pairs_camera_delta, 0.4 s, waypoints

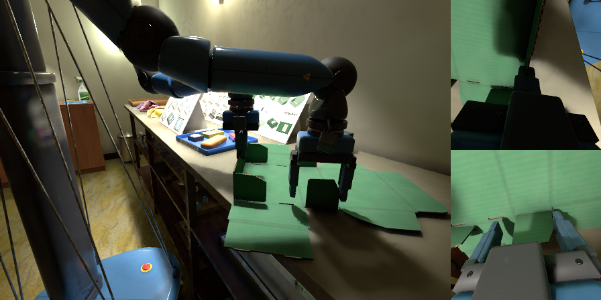R 191 87 462, 1 95 32, 98 5 -18, 87. L 46 11 626, 3 95 30, -98 -3 19, 2. Base. Camera 272, 0 -95 -32

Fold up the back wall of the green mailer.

R: position x=-26 y=-27 z=-4 rotation rx=-0.3 ry=+1.7 rz=-0.8 grip=-1 | L: position x=+0 y=+4 z=+1 rotation rx=+0.4 ry=-0.1 rz=+0.1 grip=-2 | base forward=+1 left=+0 turn_left=+0.0
